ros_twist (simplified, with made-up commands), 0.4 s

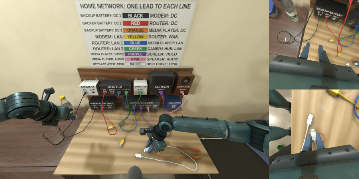R 360 -76 33, -10 30 -95, 95 32 0, 15. L 416 318 218, 49 0 -87, 2 -100 0, 30. Base. Head 0 34. Camera 118 0 589, 83 0 -56, 0 -100 0

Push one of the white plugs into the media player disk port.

right_twist: {linear: {x: 0.060, y: -0.027, z: 0.059}, angular: {x: -0.05, y: -0.01, z: -0.64}}
right_gripper: {position: 0.000}
left_twist: {linear: {x: 0.000, y: 0.000, z: 0.000}, angular: {x: 0.00, y: 0.00, z: 0.00}}
left_gripper: {position: 0.030}
cmd_vel: {linear: {x: 0.000, y: 0.000}, angular: {z: 0.000}}
head: {pan: 0.00, tilt: 0.00}
